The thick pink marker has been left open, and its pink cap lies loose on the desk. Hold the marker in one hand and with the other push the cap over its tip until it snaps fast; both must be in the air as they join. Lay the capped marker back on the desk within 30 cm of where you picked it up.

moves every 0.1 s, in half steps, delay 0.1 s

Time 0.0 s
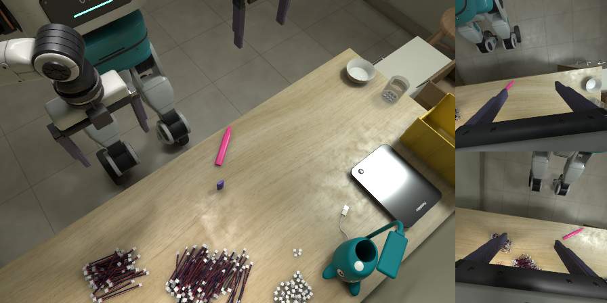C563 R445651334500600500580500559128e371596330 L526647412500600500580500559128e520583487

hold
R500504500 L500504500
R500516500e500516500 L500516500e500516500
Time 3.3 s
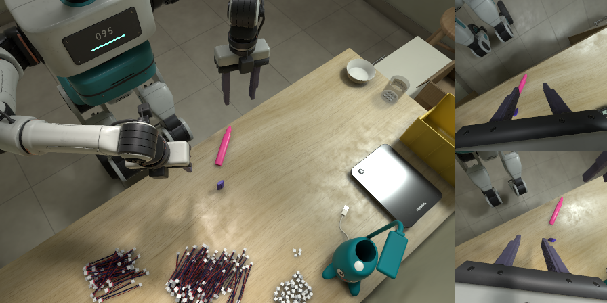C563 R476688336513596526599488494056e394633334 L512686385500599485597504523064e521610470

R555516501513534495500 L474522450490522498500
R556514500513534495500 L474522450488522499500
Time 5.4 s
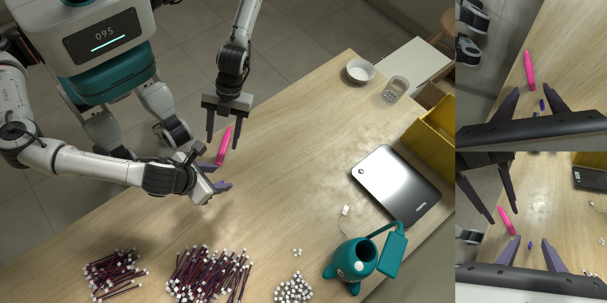C563 R501705336546582534559500419056e397647332 L501708365491594467596500473064e526621456

R500546500 L500546500e509522491
R501538497 L503538501
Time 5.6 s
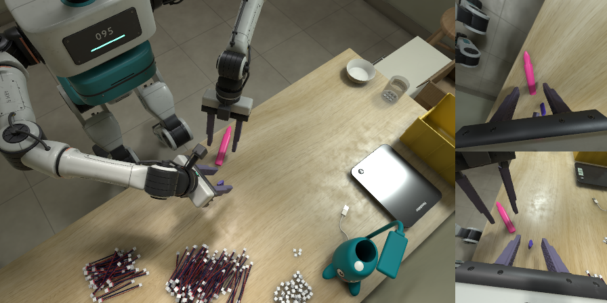C563 R501711336546582534560500420056e398651332 L501715365491594467596500473064e527624454

R500524500 L502522499
R500510500 L500510500
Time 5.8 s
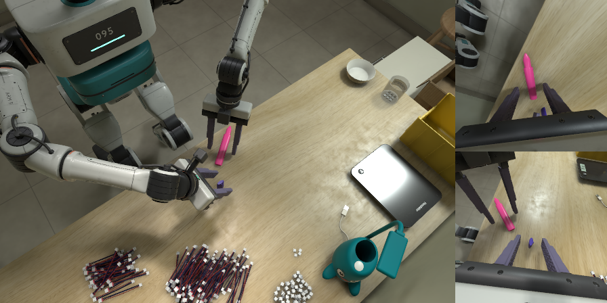C563 R501715336546582534560500420056e398653332 L502718365491594467596500473064e527625453

R499502498 L500504500
hold
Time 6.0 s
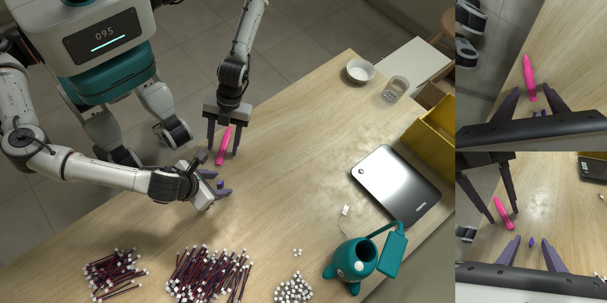C563 R501716336546582534560500420056e398653332 L501719365491594467596500473064e527625453

hold
R500500500
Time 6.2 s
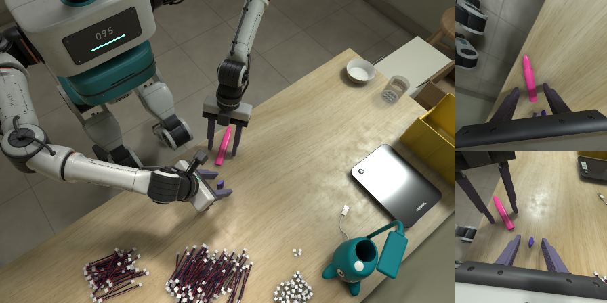C563 R501716336546582534560500420056e398653332 L502719365491594467596500473064e527625453

R500500500500500500460 L500500500500500500460
R500500500500500500460 L500500500500500500460
R500500500500500500460 L500500500500500500460
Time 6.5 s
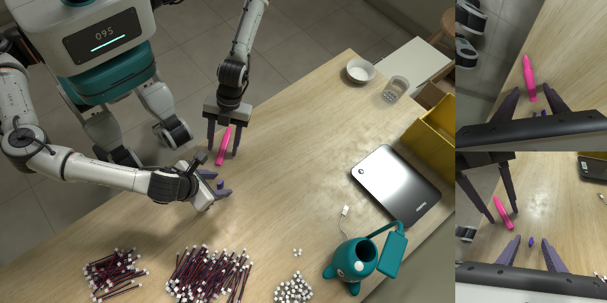C563 R501716336546582534560500420056e398653332 L502719365491594467596500473064e527625453

hold
R500500500500500500465 L500500500500500500460
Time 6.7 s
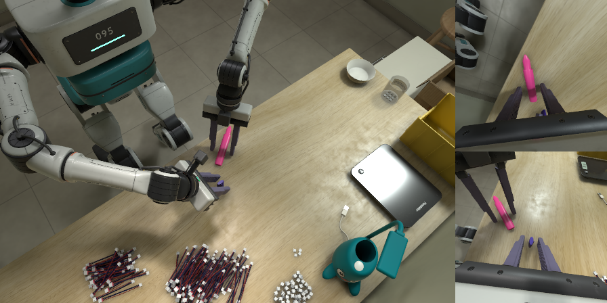C563 R501716336546582534560500420016e398653332 L502719365491594467596500473028e527625453

L500500500500500500472
hold
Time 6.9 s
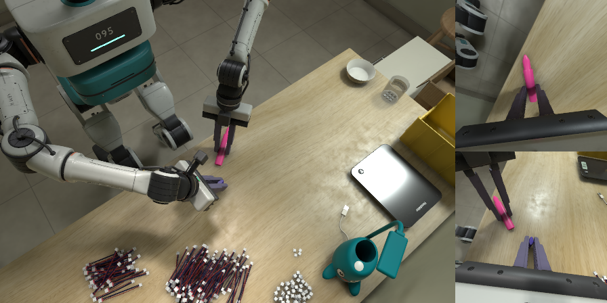C563 R501716336546582534560500420012e398653332 L502719365491594467596500473023e527625453

hold
L500498500
R500492500 L500490500
